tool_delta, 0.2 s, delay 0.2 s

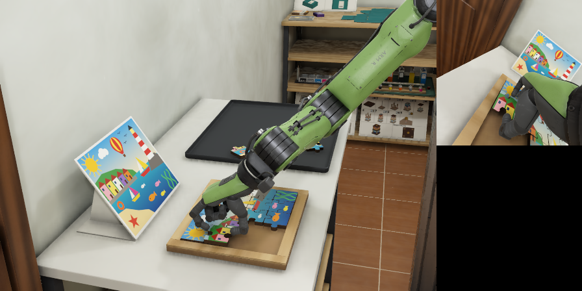R -14 596 906, -4 100 -1, -96 -3 27, 28, tips 17 18 107, 16 76 108, 7 45 63, -10 43 55. Base. Camera 623, -1 40 91, 100 3 0

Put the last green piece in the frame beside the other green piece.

R500500502501501501485t500509498i501491497m500500500r500500500 B500500500
